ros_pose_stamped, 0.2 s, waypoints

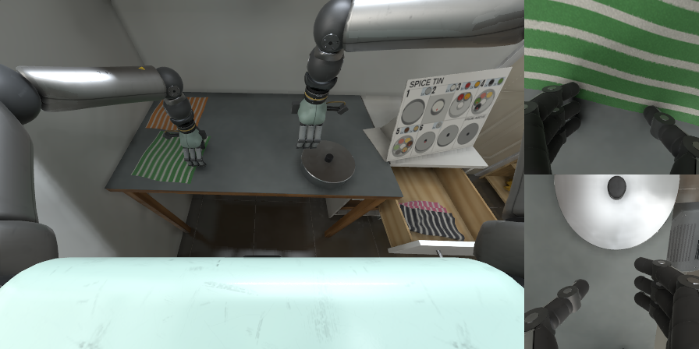R 541 -139 942, 1 0 -100, -100 0 -1, 52, tips 0 -36 145, 23 34 147, 0 34 146, -23 34 147. L 577 258 798, -1 0 -100, 100 -2 -1, 73, tips 0 47 144, 23 -44 147, 0 -44 147, -23 -44 146. Base. Head 0 58. Camera 124 1 1373, 53 0 -85, 0 -100 0
right_pose: {position: {x: 0.5410, y: -0.1395, z: 0.9416}, orientation: {x: -0.707, y: 0.707, z: -0.006, w: 0.002}}
right_gripper: {position: 0.0521}
right_thumb: {thumb_x: 0.0000, thumb_y: -0.0357, thumb_z: 0.1447}
right_index: {index_x: 0.0230, index_y: 0.0343, index_z: 0.1468}
right_middle: {middle_x: 0.0000, middle_y: 0.0341, middle_z: 0.1465}
right_ring: {ring_x: -0.0230, ring_y: 0.0340, ring_z: 0.1465}
left_pose: {position: {x: 0.5770, y: 0.2577, z: 0.7976}, orientation: {x: -0.714, y: -0.700, z: 0.002, w: 0.004}}
left_gripper: {position: 0.0726}
left_thumb: {thumb_x: 0.0000, thumb_y: 0.0465, thumb_z: 0.1443}
left_index: {index_x: 0.0230, index_y: -0.0445, index_z: 0.1466}
left_middle: {middle_x: 0.0000, middle_y: -0.0437, middle_z: 0.1465}
left_ring: {ring_x: -0.0230, ring_y: -0.0442, ring_z: 0.1465}
base: {forward: 0.0000, left: 0.0000, turn_left: 0.000}
head: {pan: 0.000, tilt: 1.012}

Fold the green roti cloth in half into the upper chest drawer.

right_pose: {position: {x: 0.5408, y: -0.1398, z: 0.9421}, orientation: {x: -0.708, y: 0.706, z: -0.005, w: 0.008}}
right_gripper: {position: 0.0534}
right_thumb: {thumb_x: 0.0000, thumb_y: -0.0369, thumb_z: 0.1450}
right_index: {index_x: 0.0230, index_y: 0.0347, index_z: 0.1468}
right_middle: {middle_x: 0.0000, middle_y: 0.0344, middle_z: 0.1465}
right_ring: {ring_x: -0.0230, ring_y: 0.0344, ring_z: 0.1466}
left_pose: {position: {x: 0.5777, y: 0.2603, z: 0.8095}, orientation: {x: -0.717, y: -0.697, z: 0.003, w: 0.002}}
left_gripper: {position: 0.0498}
left_thumb: {thumb_x: 0.0000, thumb_y: 0.0331, thumb_z: 0.1445}
left_index: {index_x: 0.0230, index_y: -0.0319, index_z: 0.1466}
left_middle: {middle_x: 0.0000, middle_y: -0.0312, middle_z: 0.1465}
left_ring: {ring_x: -0.0230, ring_y: -0.0317, ring_z: 0.1465}
base: {forward: -0.0001, left: -0.0002, turn_left: 0.000}
head: {pan: 0.002, tilt: 1.012}
